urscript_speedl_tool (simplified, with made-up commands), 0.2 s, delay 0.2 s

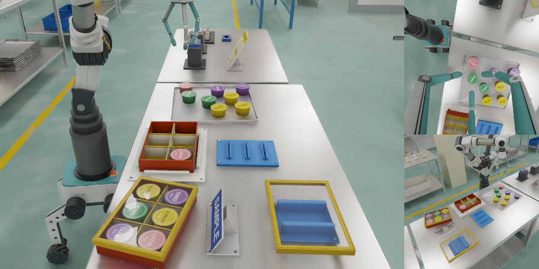R -68 397 1333, 0 100 0, 94 0 -33, 56, tips 0 -34 200, 30 17 199, -29 17 199. Base. Camera 598, 0 50 87, 100 1 0

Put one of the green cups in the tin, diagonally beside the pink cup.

speedl(in_tool([-0.036, 0.029, 0.073, 0.00, 0.00, 0.41]), a=5)
rq_move(173)
set_thumb([0.000, 0.000, 0.000])
set_index([0.000, 0.000, 0.000])
set_middle([0.000, 0.000, 0.000])
set_base([0.000, 0.000, 0.00])
